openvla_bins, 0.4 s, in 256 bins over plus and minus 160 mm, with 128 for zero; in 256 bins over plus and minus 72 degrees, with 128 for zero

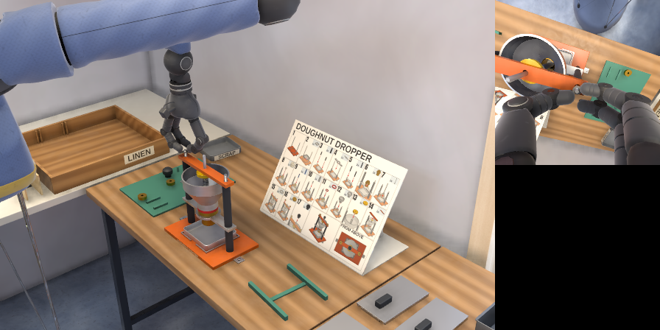R -171 -42 1733, 4 88 47, -78 -27 56, 6, tips 0 -16 159, 15 14 160, -15 11 159. Base. Camera 1036, -3 -88 -48

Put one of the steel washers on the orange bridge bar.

128 135 132 128 128 128 5 128 128 128 128 128 128 128 128 128 128 128 128
